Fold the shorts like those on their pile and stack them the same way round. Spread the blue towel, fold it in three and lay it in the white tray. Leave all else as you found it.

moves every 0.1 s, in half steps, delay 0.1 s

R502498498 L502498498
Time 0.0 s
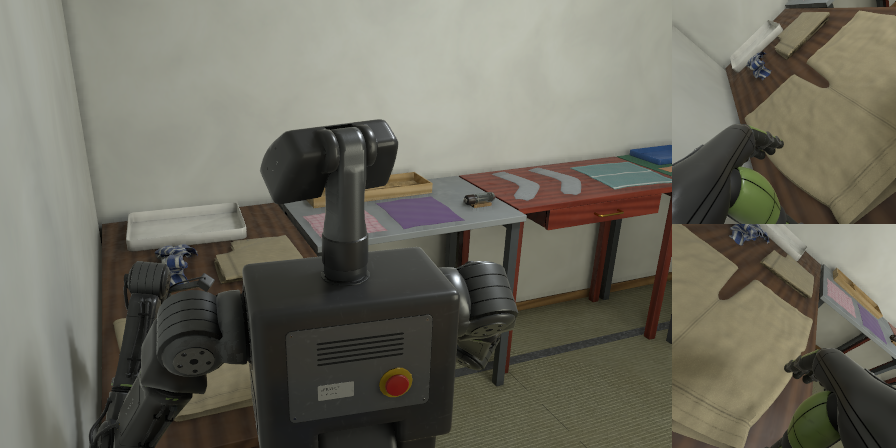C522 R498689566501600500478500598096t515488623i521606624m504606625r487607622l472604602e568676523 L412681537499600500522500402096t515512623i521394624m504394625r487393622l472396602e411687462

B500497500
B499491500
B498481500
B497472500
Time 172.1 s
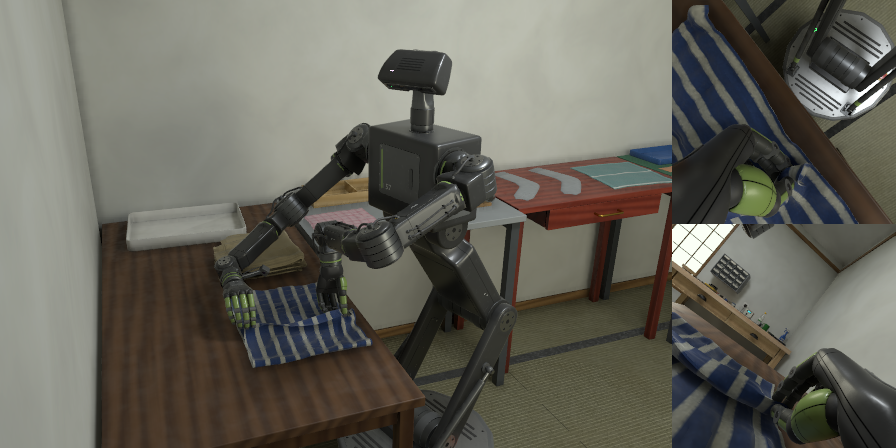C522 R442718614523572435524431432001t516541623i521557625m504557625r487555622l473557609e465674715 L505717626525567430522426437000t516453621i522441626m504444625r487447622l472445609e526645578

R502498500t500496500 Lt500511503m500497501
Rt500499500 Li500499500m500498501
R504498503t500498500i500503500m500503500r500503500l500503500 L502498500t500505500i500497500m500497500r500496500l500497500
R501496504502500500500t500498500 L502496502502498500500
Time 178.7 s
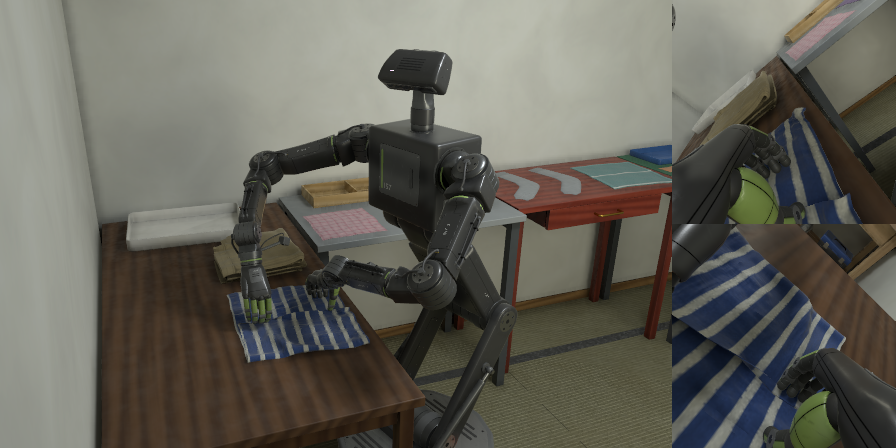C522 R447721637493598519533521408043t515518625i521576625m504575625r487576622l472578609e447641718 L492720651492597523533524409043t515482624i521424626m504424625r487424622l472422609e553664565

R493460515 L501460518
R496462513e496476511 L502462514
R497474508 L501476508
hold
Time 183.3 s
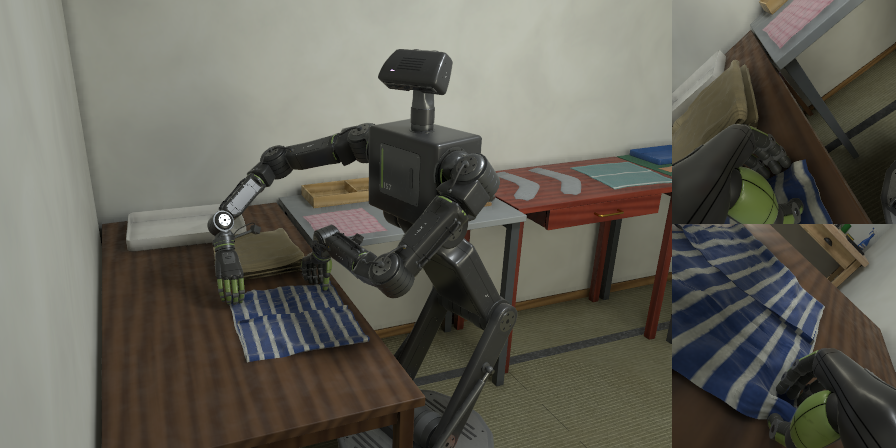C522 R426724664500600499533500406025t516531622i521570624m504572624r487570622l472572609e453643740 L488723682500600500534500406039t515479624i521425625m504425625r487424622l473421609e534673595

R502502502t499494501i500502501m500501501r500502500l500502500 L505504497i500501500m500501500
Rt500492502i500504501m500503501r500505500l500505500 Li500502500
Rt500492502r500506500l500506500
Rt500493501i500504501 Li500501500
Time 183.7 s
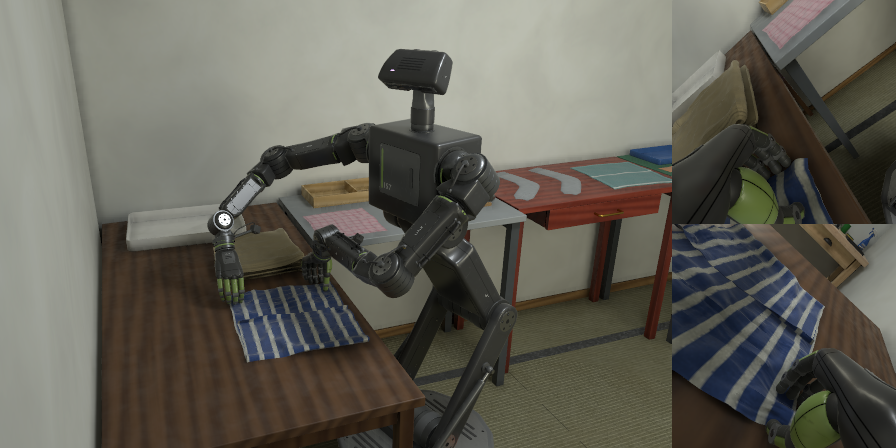C522 R425724664500600499533499406032t515525624i521572625m504573625r487572622l472574609e453643741 L488723682500600500534500406041t514482624i521425625m504425625r487425622l473423609e534673595

Rt500493500i500503500m500502500
Rt500493500
Rt500495500i500503500m500502501
Rt500503500i500499500m500500501r500494500l500494500 Lt501497500i500502500m500501500r500506500l500506500
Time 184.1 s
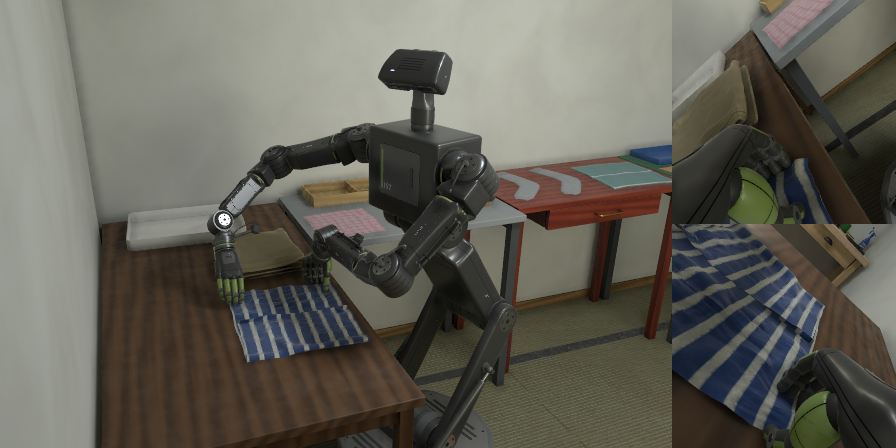C522 R425724664500600500533500406039t515519624i521574625m504574625r487575622l472577609e453643740 L488723682500600500534500406041t514482624i521425625m504426625r487425622l473423609e534673595

Rt500511499i500495500m500498500 L503504494t501487498i500507499m500504499
Rt501519496i500491498m500496499 Lt502478495i500511498m500506498l500505500
R504504503t502520495i500490498m500495499r500498500 Lt502479495i500511498m500506499r500503500l500503500
Rt501510498r500497500l501498500 Lt501491498i500506499m500505500r500504500l500504500
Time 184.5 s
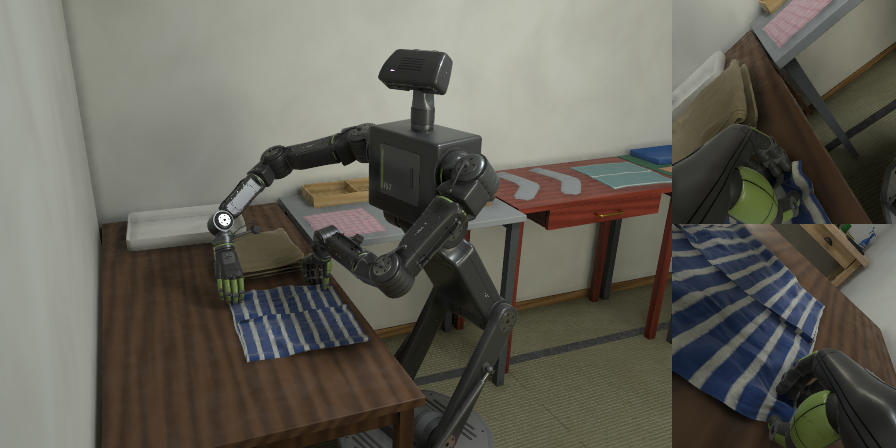C522 R425724664500600500533500406021t516533622i521568624m504571624r487569622l472571609e453643740 L488723682500600500534500406019t516466621i521434624m504430624r487431622l473429609e534673594

Rt500499501i500498501r500497500l501497500 Lt500502501i500502500r500505500l500505500
Rt499495502m500499501r500497500l500497500 L504500499t499505502l500504500
Rt499493502i500502501m500500501r500499500l500499500 Lt499507503i500498501m500500501r501500500l500501500
Rt499490502i500505501m500501501r500503500l500503500 L505500497t499509503i500495502m500497501r500496500l500496500
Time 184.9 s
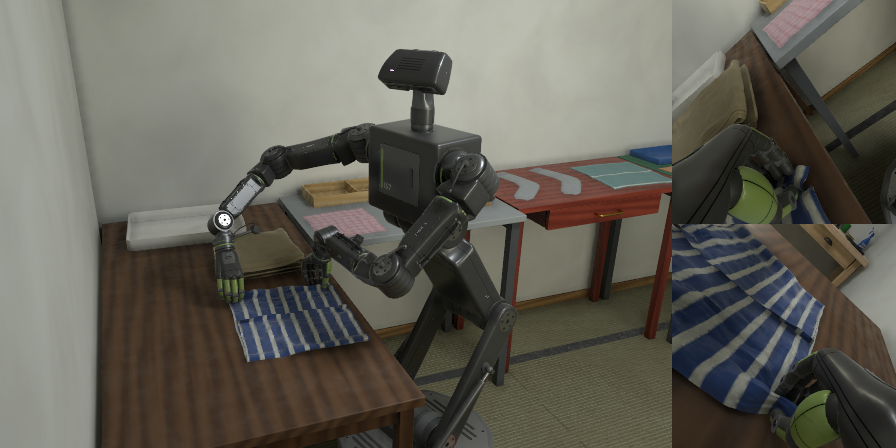C522 R425724664500600500533500406015t516536622i521564624m504568624r487566622l472568609e453643741 L488723682500600500534500406014t516465622i521437624m504434624r487436622l472434609e534673594

Rt499489502i500506501m500502501r500505500l500505500 Lt499511502i500493501m500496501r500493500l500493500
Ri500506501m500503501 Lt500510502i500493501m500496501
Rt500494501i500506501m500503501 Lt500510501
Rt500494501i500505501 Lt500508501m500499500
